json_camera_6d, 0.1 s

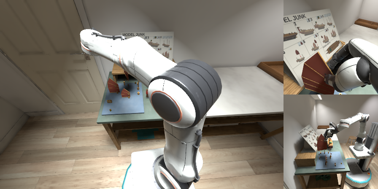R -109 -216 694, -10 22 97, 93 -31 17, 0, tips 21 58 176, 33 75 177, 10 75 177, -14 61 80, -29 55 75. Base. Head -8 47. Camera 648, 0 -68 -73
{"arm": {"position": [-0.109, -0.216, 0.694], "rotation": [-0.342, -0.924, 0.171, 0.934, -0.314, 0.171], "gripper": 0.000, "thumb": [0.021, 0.058, 0.176], "index": [0.033, 0.075, 0.177], "middle": [0.010, 0.075, 0.177], "ring": [-0.014, 0.061, 0.080], "little": [-0.029, 0.055, 0.075]}, "base": [0.000, 0.000, 0.000], "head": [-0.140, 0.822]}

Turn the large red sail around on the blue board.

{"arm": {"position": [-0.111, -0.224, 0.698], "rotation": [-0.462, -0.879, 0.120, 0.868, -0.420, 0.264], "gripper": 0.000, "thumb": [0.024, 0.086, 0.164], "index": [0.030, 0.061, 0.171], "middle": [0.008, 0.061, 0.170], "ring": [-0.014, 0.062, 0.079], "little": [-0.028, 0.055, 0.076]}, "base": [0.000, 0.000, 0.000], "head": [-0.140, 0.821]}
